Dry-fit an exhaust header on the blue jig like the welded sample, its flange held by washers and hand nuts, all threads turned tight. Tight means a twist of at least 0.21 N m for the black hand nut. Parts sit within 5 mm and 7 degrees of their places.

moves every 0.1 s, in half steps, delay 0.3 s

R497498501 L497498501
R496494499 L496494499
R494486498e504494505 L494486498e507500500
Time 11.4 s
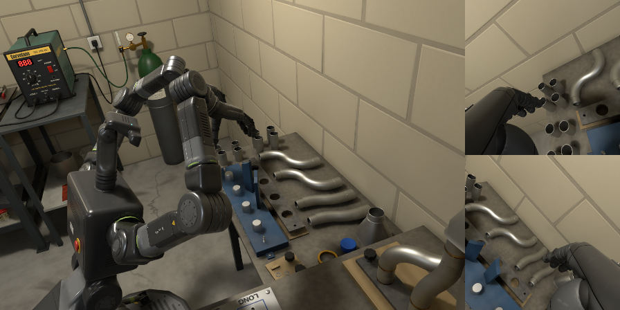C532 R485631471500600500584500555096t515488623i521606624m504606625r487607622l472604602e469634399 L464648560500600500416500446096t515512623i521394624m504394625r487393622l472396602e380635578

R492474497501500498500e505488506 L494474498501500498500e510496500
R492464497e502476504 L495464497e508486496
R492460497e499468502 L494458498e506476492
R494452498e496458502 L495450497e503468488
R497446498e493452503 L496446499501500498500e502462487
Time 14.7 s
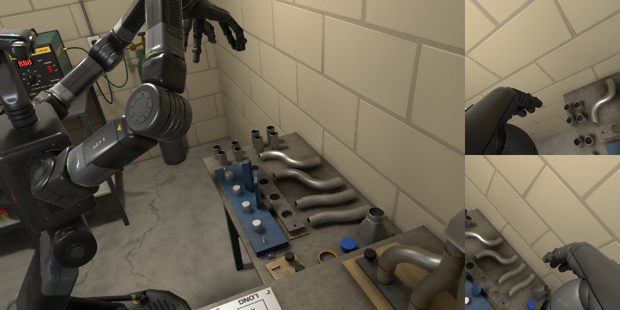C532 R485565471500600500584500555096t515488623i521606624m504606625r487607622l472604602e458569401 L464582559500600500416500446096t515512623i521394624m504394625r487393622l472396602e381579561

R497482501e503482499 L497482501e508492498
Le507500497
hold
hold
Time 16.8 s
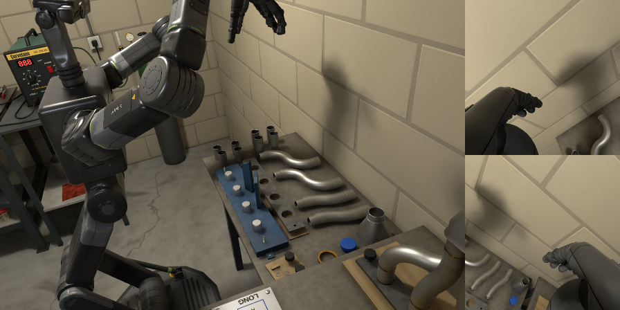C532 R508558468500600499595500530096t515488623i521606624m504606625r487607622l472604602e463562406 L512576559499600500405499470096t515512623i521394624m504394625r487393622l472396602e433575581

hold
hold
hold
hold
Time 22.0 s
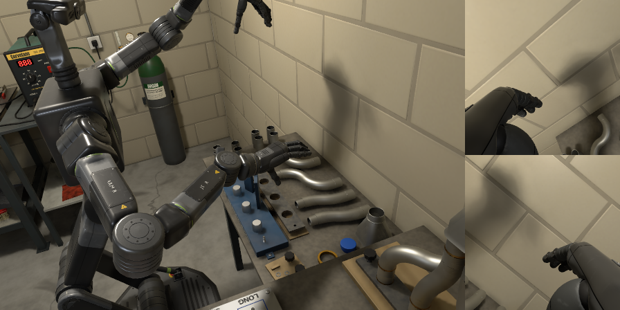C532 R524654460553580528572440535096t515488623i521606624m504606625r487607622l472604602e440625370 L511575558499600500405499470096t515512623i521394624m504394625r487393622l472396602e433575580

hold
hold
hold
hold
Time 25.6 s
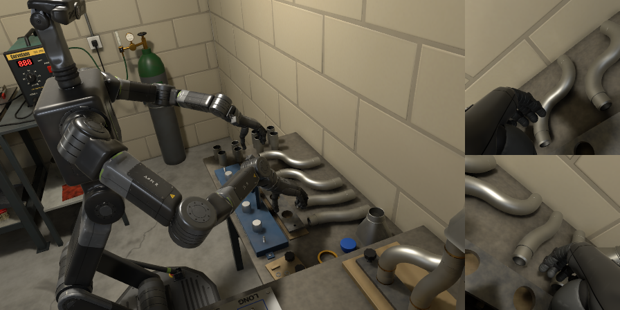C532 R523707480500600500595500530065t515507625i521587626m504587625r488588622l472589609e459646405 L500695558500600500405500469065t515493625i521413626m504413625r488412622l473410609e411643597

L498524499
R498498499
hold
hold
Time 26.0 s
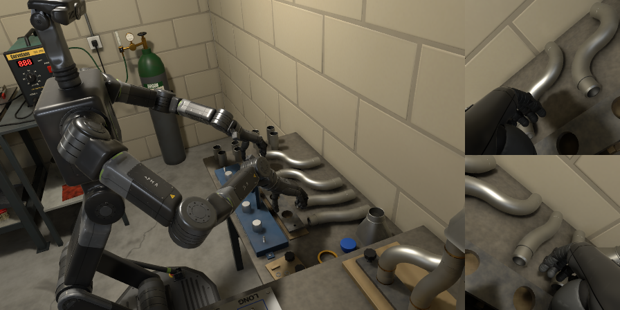C532 R523706480500600500595500530065t515507625i521587626m504587625r488588622l472589609e459646405 L499706557500600500405500470065t515493625i521413626m504413625r488412622l473410609e410647594

hold
L497498501
hold
L494496501
hold
L497496501
hold
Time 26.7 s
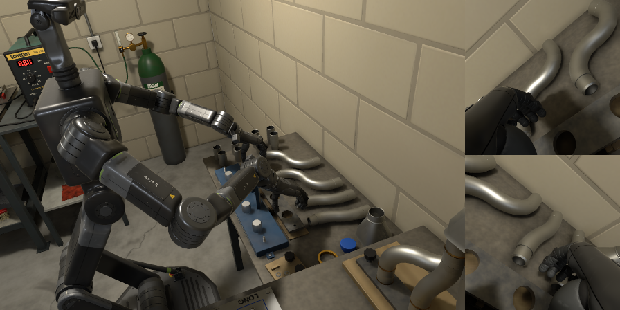C532 R523707480500600500595500530065t515507625i521587626m504587625r488588622l472589609e459646405 L499707557500600500405500470065t515493625i521413626m504413625r488412622l473410609e410647594

hold
R496512499 L496512499
R494526498 L494528498
R493538500 L491540499
R496540499 L494540498
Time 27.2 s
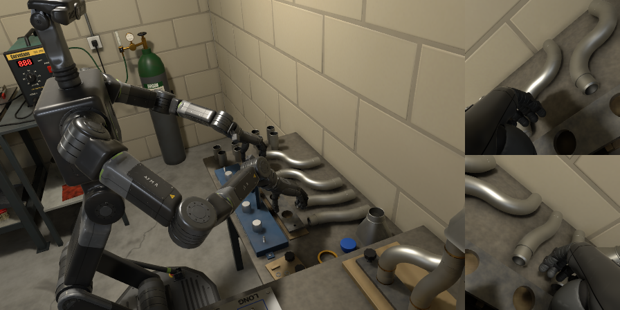C532 R523707480500600500595500530065t515507625i521587626m504587625r488588622l472589609e459646405 L499707557500600500405500470065t515493625i521413626m504413625r488412622l473410609e410647594

R496536499 L497536501
R497528498 L497530501
R497514501 L497516501
hold
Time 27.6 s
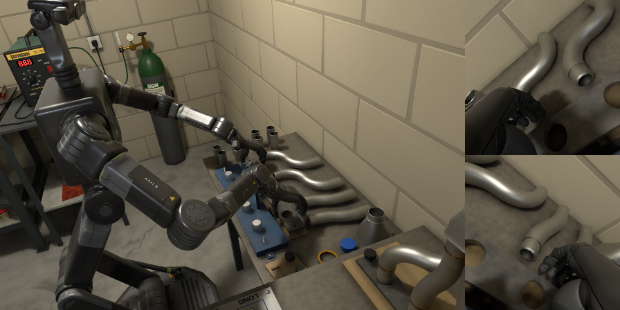C532 R522715480500600500595500530065t515507625i521587626m504587625r488588622l472589609e457650407 L498715557500600500405500470065t515493625i521413626m504413625r488412622l473410609e409650592

R497500501t500499499
Lt500501499
hold
Rt499497500 Lt499502499
Rt500503500i500498500m500497500r500497500l500499500 Lt499498500i500502500m500503500r500503500l500502500
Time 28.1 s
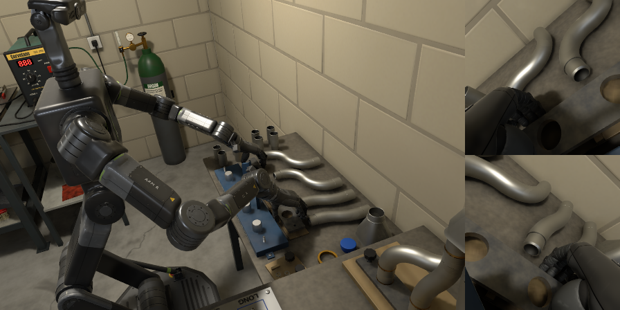C532 R522718480500600500595500530063t515509624i521587626m504587625r488588622l472589609e457650408 L498718557500600500405500470064t515492625i521413626m504413625r488412622l473410609e409651591

R497496501t500506500i500496500m500495500r500495500l500497500 Lt500494500i500504500m500505500r500505500l500504500
R498494499t500505500i500496500m500495500r500495500l500497500 L498494499i500504500m500505500r500505500l500504500
Rt500505500i500496500m500495500r500495500l500496500 Lt500495500i500504500m500505500r500505500l499504500
Rt500499500i500495500m500499500r500495500l500496500 Lt500501500i500505500m500501500r500505500l499505500
Rr499500500l500496500 Lr500501500
Rt500509500i500497500m500498500r500499500l500496500 Lt500492500i500503500m500502500r500501500l500504500
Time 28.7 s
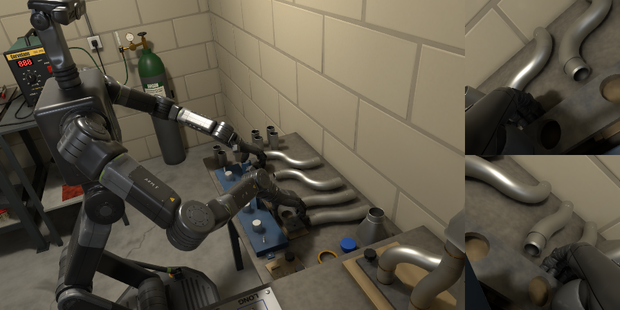C532 R522717480500600500595500530056t515512624i521583626m504583625r488583622l472586609e457650407 L498717557500600500405500470056t515488624i521417626m504417625r488417622l473415609e409651591

Rt501527496i500490499m500493499r500497500 L497498501t502473496i500510499m500507499r500502500
Rt503541489i499482497m500489498r501495499 Lt503459490i499518497m500511498r500505499
Rt503543487i499479496m500488497r500494499 Lt504457487i499521496m500512497r500506499
R499494502t503543486i499476495m500486497r500493499l500498500 L499496502t504457486i499524495m500515497l500501500
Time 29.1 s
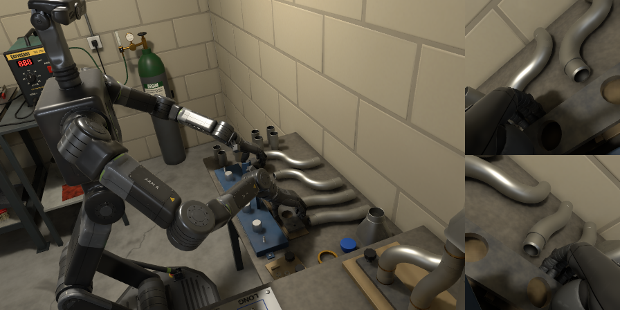C532 R522717480500600500595500530055t515512624i521581626m504582626r487582622l472580609e457650407 L498717557500600500405500470055t515488624i521419626m504418625r488418622l472420609e409651591

R499484502m500485497l500497500 L499484502l500502500e504488508
R500468500 L499468502
R500446500e513476487 L502446501
R500424500 L500426500
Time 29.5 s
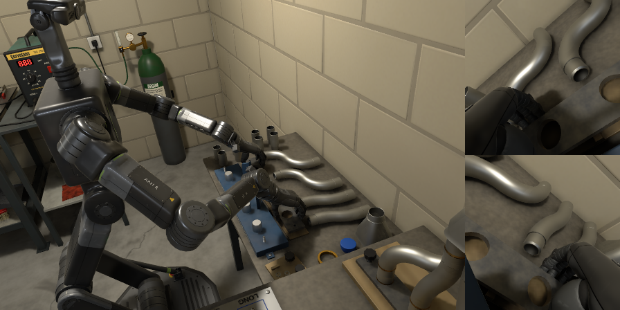C532 R522717480500600500595500531052t515515625i521581626m504582625r487582622l472578609e457650407 L497717557499600500405499470052t515485625i521419626m504418626r487418622l472422609e409651592

R497402501 L497402501
R497390501 L497390501
R500384500 L497384501e514456522
R497386501 L496388499e515454520
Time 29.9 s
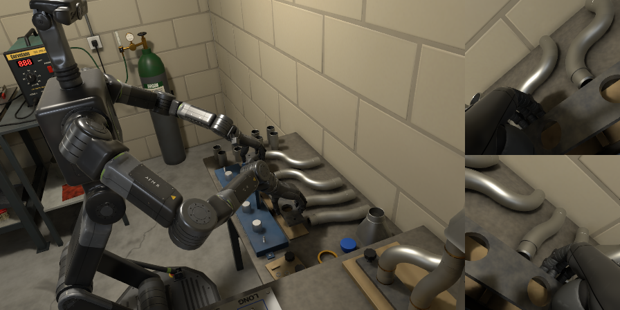C532 R522705480500600500595500531052t515515625i521581626m504582626r487582622l472577609e459645404 L498705557500600500405500470052t515485625i521419626m504419626r487418622l472423609e409646595

R489386495 L489388495e512458518
R475396488 L475396488e509466516
R446426473 L446426473e496480517
R419462459 L419462459e483500515
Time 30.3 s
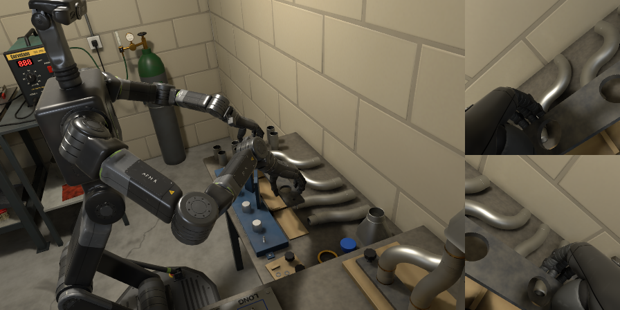C532 R522684480500600500595500531052t515515625i521581626m504582626r487582622l472577609e462638401 L497684557500600500405500470052t515485625i520419626m504419626r487418622l472423609e411638600

R403488451 L403490451e477514509
R404504449 L404504449e479520503
R422534459 L422536459e478530497
R444566472 L444566472e476538493
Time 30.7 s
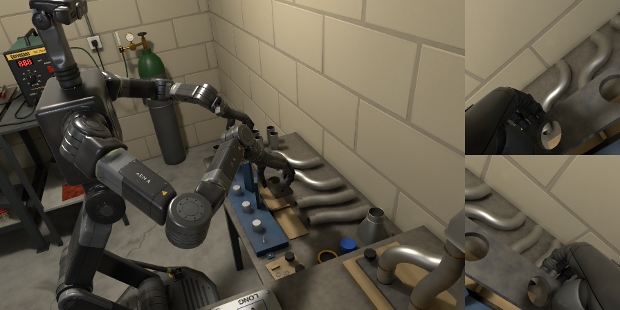C532 R508675472500600500595500531052t515515625i521581626m504582626r487582622l472577609e457633390 L484675550500600500405500470052t515485625i520419626m504419626r487418622l472423609e408637603

R470588487 L470588487e474540492
R489590495 L488590497e478536490
R496582499 L497582501e481530489
R496568499 L497568501e485524490
